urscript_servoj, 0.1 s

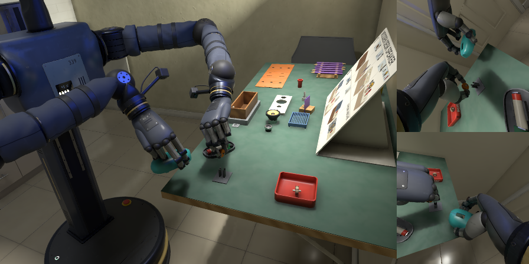R joints 82 24 -85 113 43 -93 116, 533 -8 90, 13 29 -95, 91 -41 0, 50, tips 15 14 124, 23 77 125, 6 79 126, -10 43 56, -22 42 51. L joints 91 45 -102 95 -69 29 124, 599 89 70, 41 -15 -90, -6 98 -19, 8, tips 15 -30 124, 15 -62 125, 7 -44 66, -10 -40 58, -21 -40 53. Torso joints 568. Camera 965 -441 491, -56 68 -49, 80 59 -9
servoj([1.4352, 0.4226, -1.4806, 1.9721, 0.7581, -1.6300, 2.0187]) # right
rq_move(123) # right
set_thumb([0.015, 0.014, 0.124]) # right
set_index([0.023, 0.077, 0.125]) # right
set_middle([0.006, 0.079, 0.126]) # right
set_ring([-0.010, 0.043, 0.056]) # right
set_little([-0.022, 0.042, 0.051]) # right
servoj([1.5933, 0.7858, -1.7720, 1.6652, -1.2013, 0.5055, 2.1658]) # left
rq_move(233) # left
set_thumb([0.015, -0.030, 0.124]) # left
set_index([0.015, -0.062, 0.125]) # left
set_middle([0.007, -0.044, 0.066]) # left
set_ring([-0.010, -0.040, 0.058]) # left
set_little([-0.021, -0.040, 0.053]) # left
set_torso([0.568])

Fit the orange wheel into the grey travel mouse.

rq_move(164) # right
set_thumb([0.018, 0.045, 0.117]) # right
set_index([0.022, 0.060, 0.122]) # right
set_middle([0.006, 0.064, 0.122]) # right
set_ring([-0.011, 0.042, 0.056]) # right
servoj([1.5120, 0.8865, -1.6319, 1.6482, -1.0060, 0.7207, 1.8210]) # left
rq_move(255) # left
set_thumb([0.016, -0.042, 0.121]) # left
set_index([0.017, -0.051, 0.122]) # left
set_middle([0.007, -0.044, 0.063]) # left
set_ring([-0.010, -0.041, 0.057]) # left
set_little([-0.021, -0.041, 0.052]) # left
